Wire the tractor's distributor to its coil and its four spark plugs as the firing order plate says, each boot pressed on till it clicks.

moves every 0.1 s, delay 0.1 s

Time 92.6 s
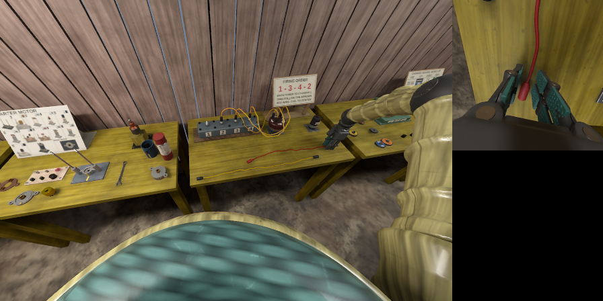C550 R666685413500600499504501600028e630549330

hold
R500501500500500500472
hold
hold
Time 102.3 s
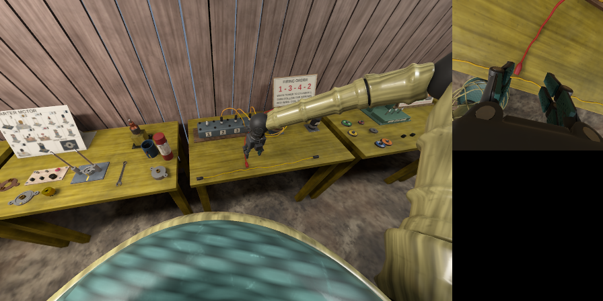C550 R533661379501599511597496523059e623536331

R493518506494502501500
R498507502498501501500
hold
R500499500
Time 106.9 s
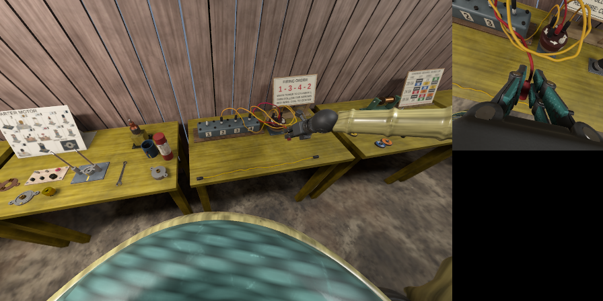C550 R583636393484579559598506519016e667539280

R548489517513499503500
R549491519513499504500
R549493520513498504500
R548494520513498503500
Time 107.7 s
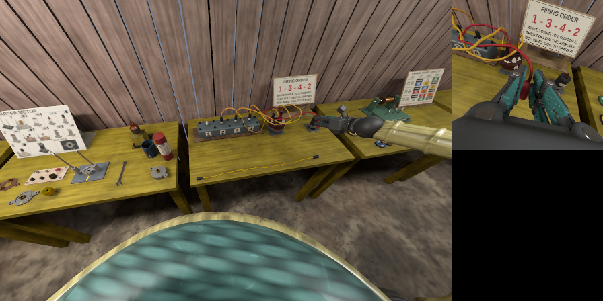C550 R626630410473549583596508527016e679553258

R544501528513498503500
R543503529513498504500
R540506532513498504500
R536509536513498503500
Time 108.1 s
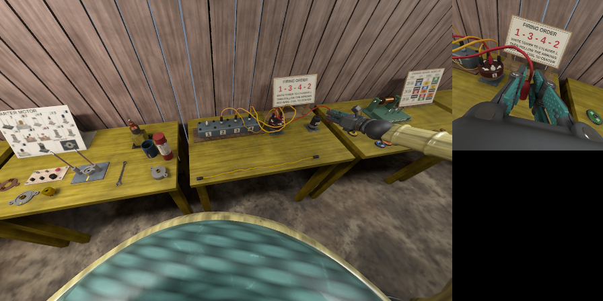C550 R646630422467531589594508532016e678560263

R529512540513498503500
R522514542513497503500
R512516544512497502500
R503518544510497501500
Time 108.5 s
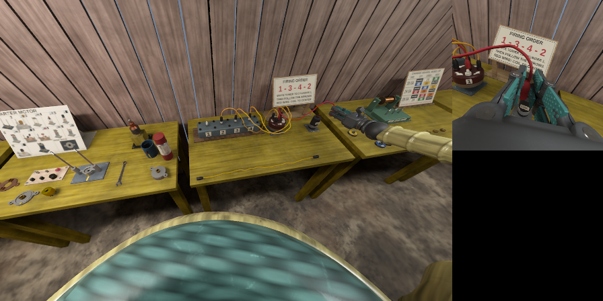C550 R660635439461512591592506539016e673571280

R494516539507498501500
R489512532505500501500
R490507521
R492503513
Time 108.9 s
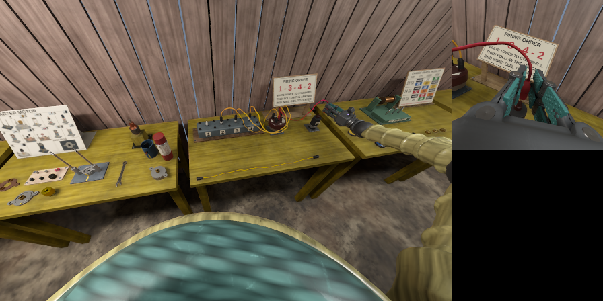C550 R660642455457501590590502543016e661583300

R495501506
R497500502500500500500
hold
hold
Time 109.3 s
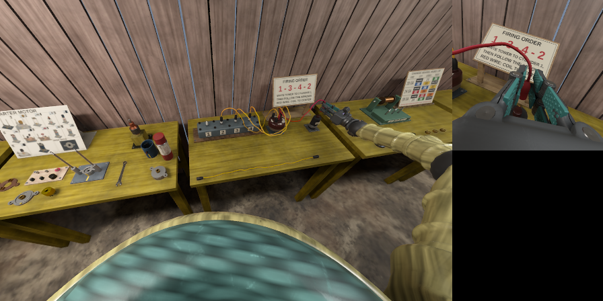C550 R658643459457501590590502543016e659586303

hold
hold
R498499500
hold
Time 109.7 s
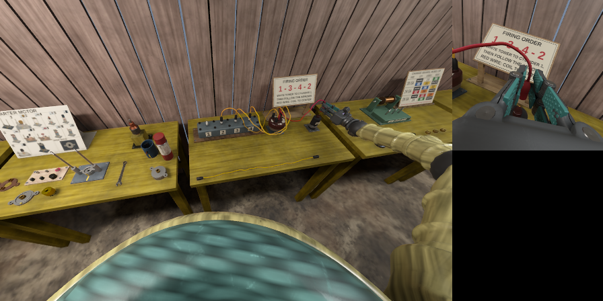C550 R658643459457501590590502543016e659586303

hold
hold
hold
R499503500
R500507500501500501500
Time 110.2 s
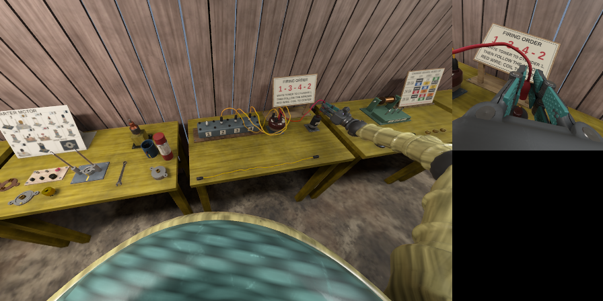C550 R658643459457501590590502543016e659585304

R500511500502500501500
R499514500503500501500
R499514500
R498512500
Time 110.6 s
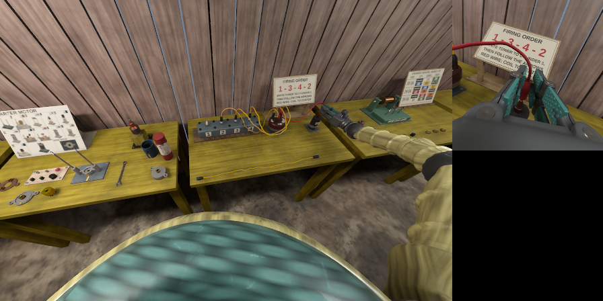C550 R658648459457498590590502543016e657590305

R499513500
R499515499
R498516499
R498515499
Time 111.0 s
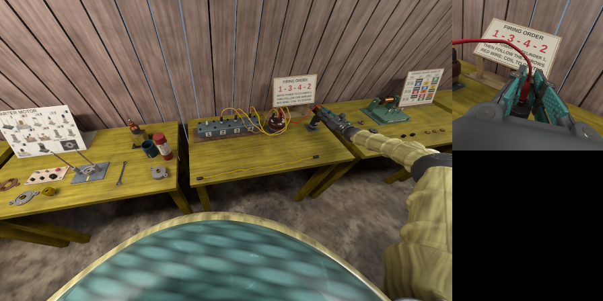C550 R658653460457496590590501543016e655595307

hold
hold
R499505500
R500498501
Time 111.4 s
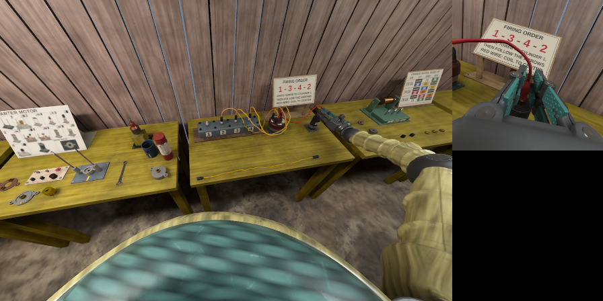C550 R659653460458495590590501543016e654596308

R500497501
hold
hold
R499496500501500500510
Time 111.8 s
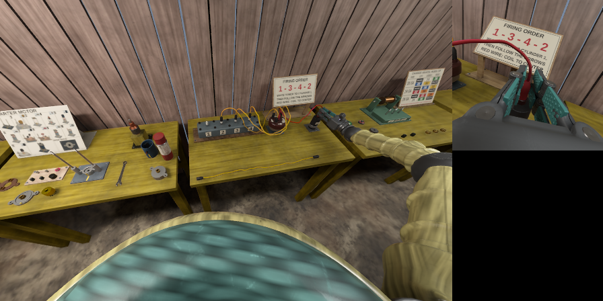C550 R658653459457498590590502543016e655594307

R499497500501500500509
R499497500
hold
R500499498
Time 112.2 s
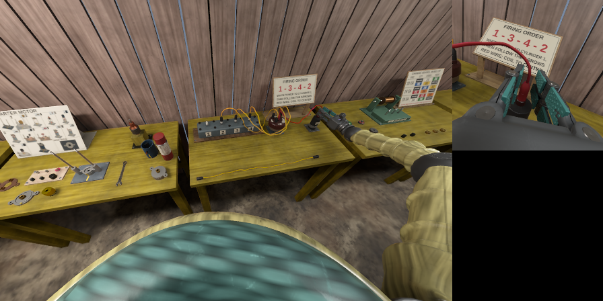C550 R658652460457497590590502543025e655594307

R503499493
R506498485499499498500
R509497478498497496500
R509496475496495492500
